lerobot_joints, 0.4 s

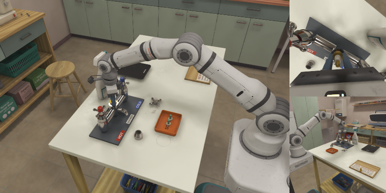R joints 1 54 64 0 62 143, 750 -15 112, 0 0 -100, 58 -81 0, 30. Torso joints 580. Base. Camera 279 728 900, 28 -70 -66, -93 -36 -1
{"j1.pos": 1.3, "j2.pos": 53.8, "j3.pos": 64.1, "j4.pos": 0.1, "j5.pos": 62.1, "j6.pos": 143.2, "grip.pos": 27, "t1.pos": 579.8, "forward.pos": 0.0, "left.pos": 0.0, "turn_left.pos": 0.0}

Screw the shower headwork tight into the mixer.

{"j1.pos": 1.2, "j2.pos": 53.8, "j3.pos": 64.3, "j4.pos": 0.0, "j5.pos": 61.8, "j6.pos": 144.0, "grip.pos": 42, "t1.pos": 579.8, "forward.pos": 0.1, "left.pos": 0.0, "turn_left.pos": 0.0}
